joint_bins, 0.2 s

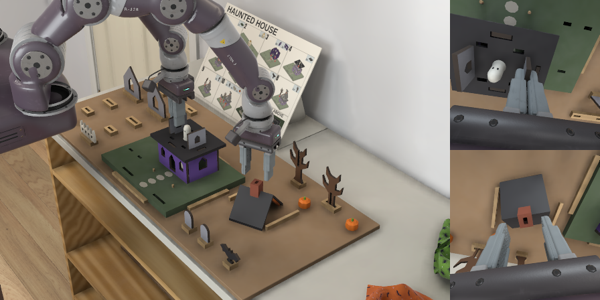R joints 28 44 39 64 0 33 -53, 458 -402 135, 0 0 -100, -42 91 0, 47. L joints -40 53 21 71 0 35 40, 426 -114 150, -1 0 -100, -1 100 0, 6. Torso joints 848. Base. Camera -428 -1518 1107, 49 69 -54, 81 -59 -2

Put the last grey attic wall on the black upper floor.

128 128 128 128 128 128 128 129 128 131 128 126 128 127 128 0 128 128 128 128
